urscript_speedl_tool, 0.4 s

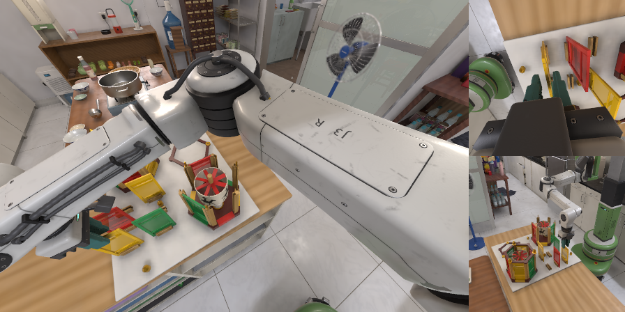R -323 416 83, 0 100 0, -51 0 86, 22. Base. Camera 1406, 0 78 62, 100 0 0

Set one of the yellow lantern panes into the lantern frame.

speedl(in_tool([0.001, 0.000, 0.032, 0.00, 0.00, 0.00]), a=5)
rq_move(196)
set_base([0.000, 0.000, 0.000])
